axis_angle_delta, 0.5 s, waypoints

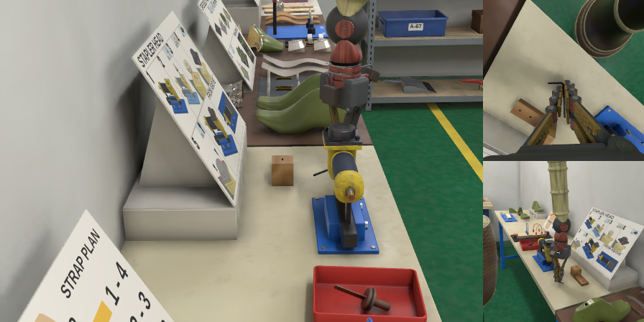R 484 -74 837, 2 0 -100, -69 73 -1, 4. Base. Camera 583 1171 1355, 8 -92 -39, -100 -7 -3

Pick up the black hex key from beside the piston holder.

position: 0.2 3.4 15.4; rotation: -0.02 0.00 1.00 32.4; gripper: 0.0
base: 0.0 0.0 0.0
